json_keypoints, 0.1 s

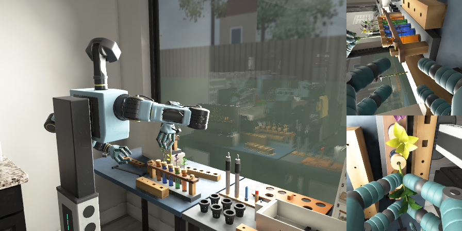R 358 -106 237, -16 16 -97, -99 -1 16, 0, tips 19 -10 130, 19 6 129, -19 8 130, -19 -6 129. L 289 150 130, 30 -92 -25, 1 26 -97, 30, tips 19 23 131, 19 -23 131, -19 -23 131, -19 23 131. Base. Camera -636 -1184 673, 69 70 -18, 71 -71 -2
{"right": {"points": [376.7, -124.7, 354.1, 367.6, -105.5, 235.6, 347.9, -105.8, 238.8], "thumb": [19.3, -9.5, 129.5], "index": [18.6, 6.3, 129.3], "middle": [-18.6, 8.3, 129.7], "ring": [-18.6, -6.4, 128.9]}, "left": {"points": [253.5, 261.1, 159.7, 289.4, 156.9, 106.0, 288.9, 143.9, 154.4], "thumb": [18.6, 23.1, 131.2], "index": [18.6, -23.2, 130.9], "middle": [-18.6, -23.3, 130.8], "ring": [-18.6, 22.9, 130.8]}, "base": [0.0, 0.0, 0.000]}

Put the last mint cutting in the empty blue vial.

{"right": {"points": [375.2, -124.3, 319.1, 366.6, -104.9, 200.6, 346.9, -105.2, 203.6], "thumb": [18.9, -4.3, 127.4], "index": [18.6, -3.0, 124.8], "middle": [-18.6, 0.0, 126.4], "ring": [-18.6, 2.4, 124.2]}, "left": {"points": [253.6, 260.9, 159.8, 289.4, 156.8, 105.9, 289.0, 143.6, 154.6], "thumb": [18.6, 23.3, 130.6], "index": [18.6, -23.5, 131.0], "middle": [-18.6, -24.1, 130.8], "ring": [-18.6, 23.0, 130.8]}}
